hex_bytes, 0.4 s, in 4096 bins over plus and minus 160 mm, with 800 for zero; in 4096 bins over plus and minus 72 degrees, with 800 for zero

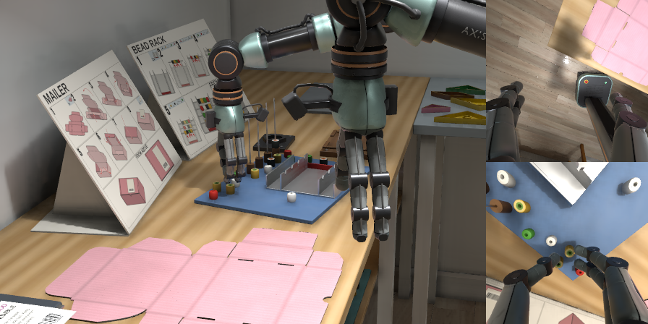R -39 546 1560, 0 100 1, 33 1 -94, 21, tips 0 -19 145, 12 19 147, -12 18 146. L 120 337 856, 0 100 0, -8 0 100, 126, tips 0 75 145, 12 -74 147, -12 -74 147. Base. Camera 599, -1 32 95, 100 2 0

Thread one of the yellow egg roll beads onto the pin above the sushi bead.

7F3807922800800839F2A80085F8018007867F58007A1801800800800800800800000800800800800800800800800800800800800
